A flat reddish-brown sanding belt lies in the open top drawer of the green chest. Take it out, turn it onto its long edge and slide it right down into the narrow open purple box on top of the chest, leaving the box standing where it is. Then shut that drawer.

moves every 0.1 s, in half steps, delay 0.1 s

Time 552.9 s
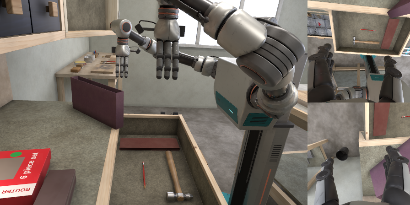C521 R460570537500600500510500401126t500425645i523574647m500574647r477574647e514546589 L510538415500600500490500599126t500576645i523426647m500426647r477426647e564518364

hold
R500496500 L500496500
R500486500e500486500 L500486500e500486500
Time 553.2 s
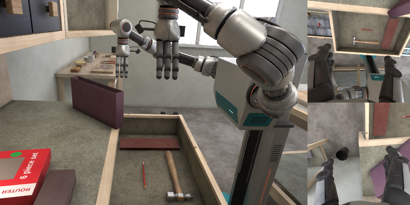C521 R460570537500600500510500401126t500425645i523574647m500574647r477574647e514546589 L510538415500600500490500599126t500576645i523426647m500426647r477426647e564518364

R500474500e500472500 L500474500e501472498
R500462500e500462500 L500462500e500462500
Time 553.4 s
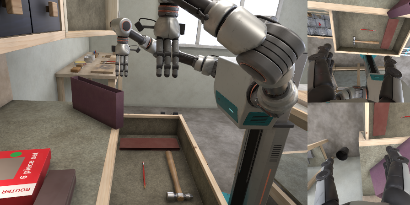C521 R459567537500600500510500401126t500425645i523574647m500574647r477574647e514545589 L510535415500600500490500599126t500576645i523426647m500426647r477426647e564516364

R502452501e501456498 L503452499e499458502
R500450500e501454498 L500450500e501456503
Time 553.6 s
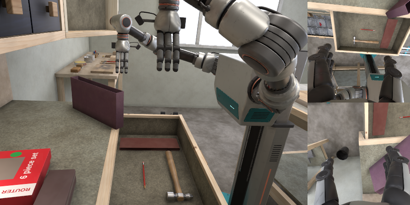C521 R460562537500600500510500401126t500425645i523574647m500574647r477574647e514540589 L510530415500600500490500599126t500576645i523426647m500426647r477426647e564512364

R500456500e501458498 L500456500e499458502
R500460500e500462500 L500462500e500460500
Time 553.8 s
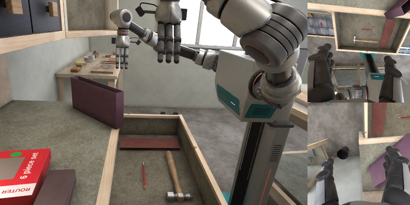C521 R460557537500600500510500401126t500425645i523574647m500574647r477574647e514535589 L511525415500600500490500599126t500576645i523426647m500426647r477426647e564507364

R500462500e500462500 L500462500e500460500
R500462500e500460500 L500460500e500460500
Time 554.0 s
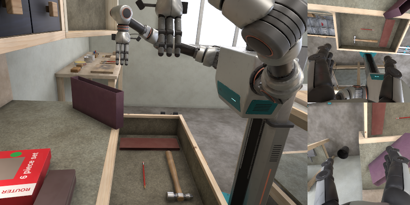C521 R460552537500600500510500401126t500425645i523574647m500574647r477574647e514531588 L511520415500600500490500599126t500576645i523426647m500426647r477426647e564503364

R500460500e500460500 L500460500e500460500
R500462500e500460500 L500462500e500462500
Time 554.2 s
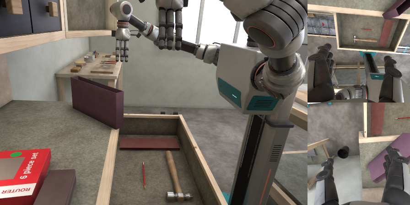C521 R460548537500600500510500401126t500425645i523574647m500574647r477574647e514526589 L511516415500600500490500599126t500576645i523426647m500426647r477426647e564498364

R500464500e500462500 L500464500e498464499
R500460500e500462500 L500462500e500462500
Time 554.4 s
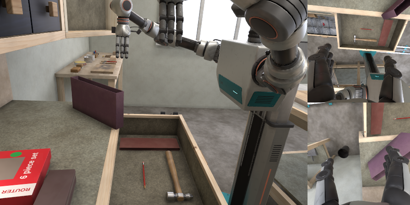C521 R460544537500600500510500401126t500425645i523574647m500574647r477574647e514522589 L511512415500600500490500599126t500576645i523426647m500426647r477426647e564494364

R500462500e500462500 L500462500e500462500
R500464500e500464500 L500464500e500462500
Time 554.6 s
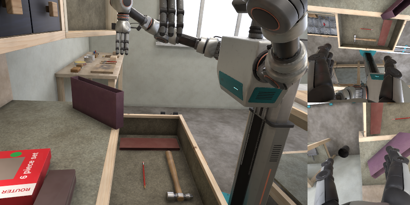C521 R460539537500600500510500401126t500425645i523574647m500574647r477574647e514517589 L511507415500600500490500599126t500576645i523426647m500426647r477426647e564489364

R500468500e499466502 L500468500e501464498
R500478500e500472504 L500478500e500470496
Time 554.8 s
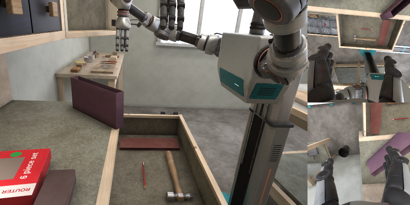C521 R460535537500600500510500401126t500425645i523574647m500574647r477574647e514513589 L511503415500600500490500599126t500576645i523426647m500426647r477426647e564485364

hold
L498498499
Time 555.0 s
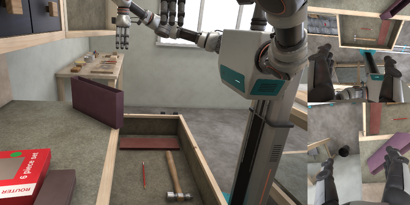C521 R460533537500600500510500401126t500425645i523574647m500574647r477574647e514510589 L511501415500600500490500600126t500576645i523426647m500426647r477426647e564482364

R498500499
hold
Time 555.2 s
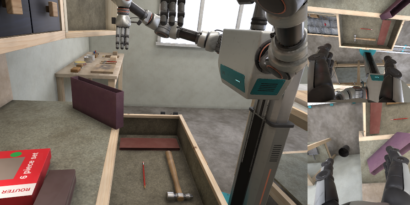C521 R460533537500600500510500401126t500425645i523574647m500574647r477574647e514510589 L510501415500600500490500599126t500576645i523426647m500426647r477426647e564482364

hold
R507516490t500502500i500498500m500498500r500498500e502502505 L503502508500502500500t500498500i500502500m500502500r500502500
